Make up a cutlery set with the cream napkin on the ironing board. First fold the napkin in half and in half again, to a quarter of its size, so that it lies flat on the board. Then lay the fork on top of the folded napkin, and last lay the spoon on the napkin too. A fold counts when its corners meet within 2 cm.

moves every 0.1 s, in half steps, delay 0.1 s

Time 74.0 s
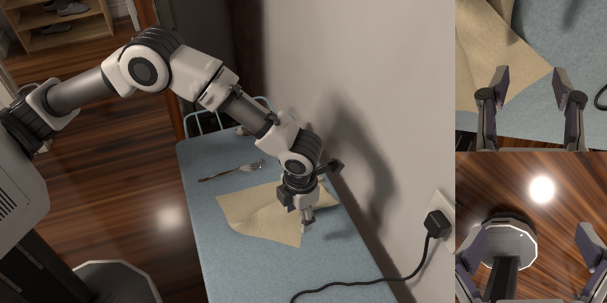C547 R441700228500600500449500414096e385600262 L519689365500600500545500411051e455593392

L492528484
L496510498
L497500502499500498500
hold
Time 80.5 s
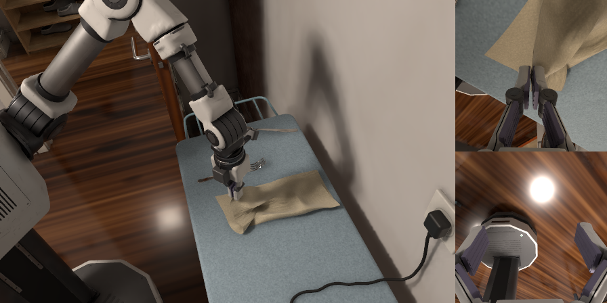C547 R441700228500600500449500414096e385600261 L483689387500600499582500442002e444574422

L470538520500492500500
L471538519502492499500
L475534516503494501500
L484520508
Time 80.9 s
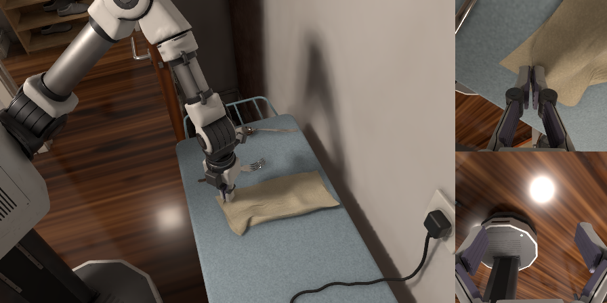C547 R441700228500600500449500414096e385600261 L477697391500600500585500447002e447578426

L492506503
L496498501500500500500
hold
hold
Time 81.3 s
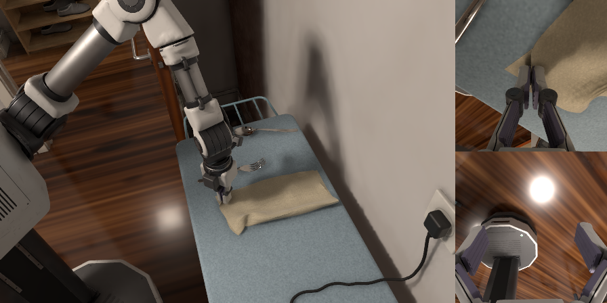C547 R442700228500600500449500414096e386600261 L475699392499600500586501449002e448579427

hold
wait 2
L491498504499500498507
L484498508499500498524
L480498510
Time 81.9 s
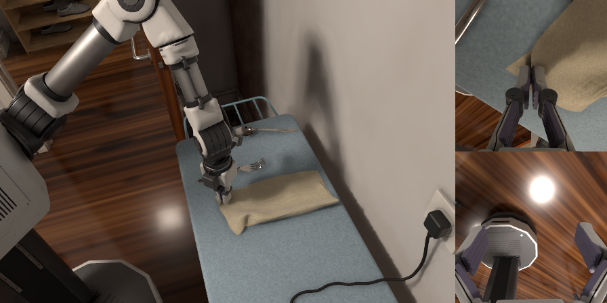C547 R442700228500600500449500414096e385600261 L475699393499600500586500449003e448579428

L480498510
L475500514
L470502517
L469492518
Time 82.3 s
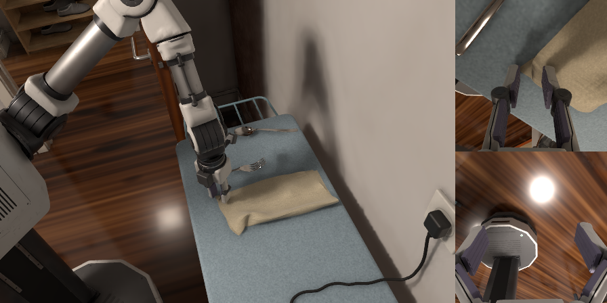C547 R441700228500600500449500414096e385600261 L471699395500600500586500449026e447580433

L472476516501500502530
L484450508
L496434501
L512442490502500499500
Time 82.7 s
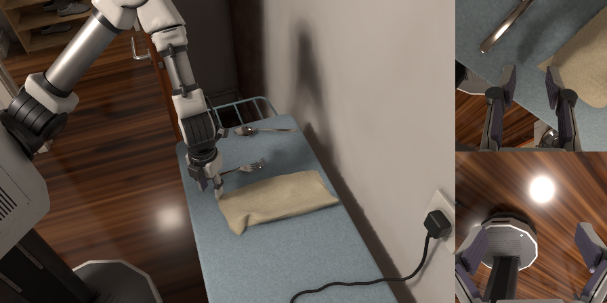C547 R442700229500600500449500414096e385600261 L467695398499600500586500449046e443578441

L522464486501500497500
L518484488
hold
hold
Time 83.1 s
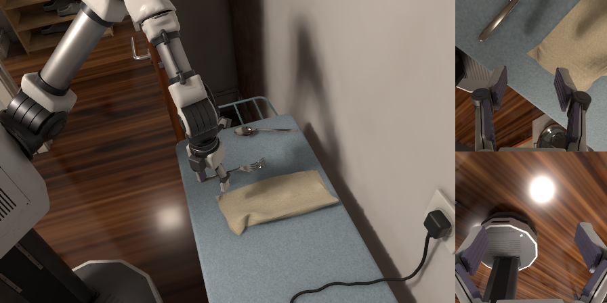C547 R441700228500600500449500414096e386600261 L470687396500600500586500449056e440573439

hold
hold
hold
hold
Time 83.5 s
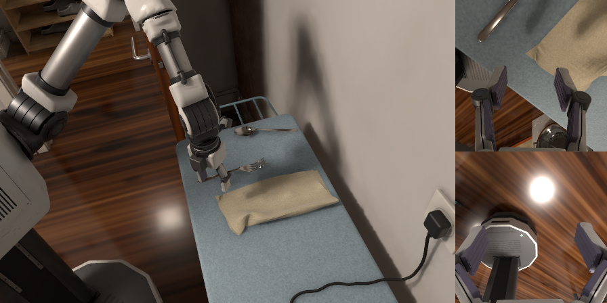C547 R441700228500600500449500414096e385600261 L470687396500600500586499449056e440573439

L497498499
hold
hold
L514518489500500500460
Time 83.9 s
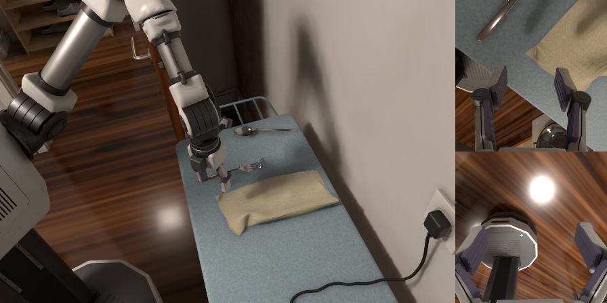C547 R441700228500600500449500414096e386600261 L471687396500600500586499449056e440573438

L528538477500500500460
L533548474501500502460
L527546480500500500468
L510540493
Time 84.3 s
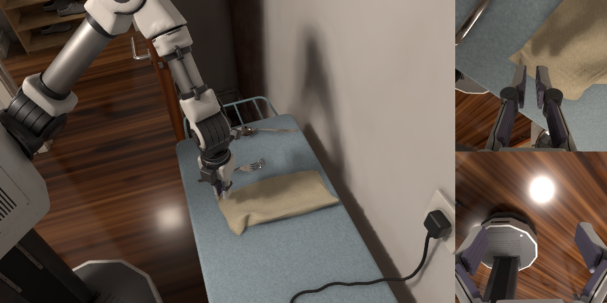C547 R442700228500600500449500414096e386600261 L476694392499600500586501449008e445575429

L493530504
L479516511
L475506514
L474500515
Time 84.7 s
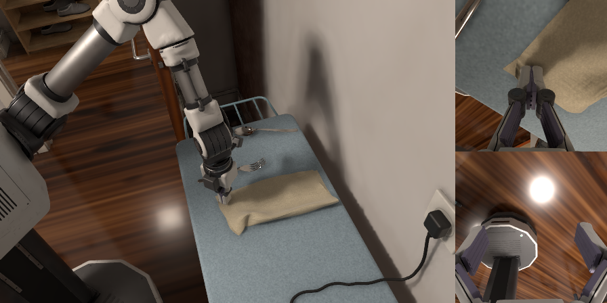C547 R441700228500600500449500414096e385600261 L475700392500600500586500449000e448579426

L475500514
L482498509
L491498504
hold
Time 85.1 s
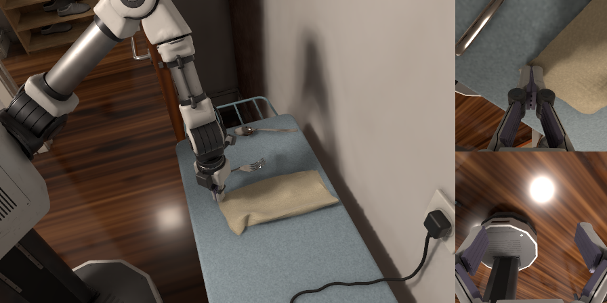C547 R441700228500600500449500414096e385600261 L472700394500600500586500449000e448580431

hold
hold
hold
L496500501
L497502499
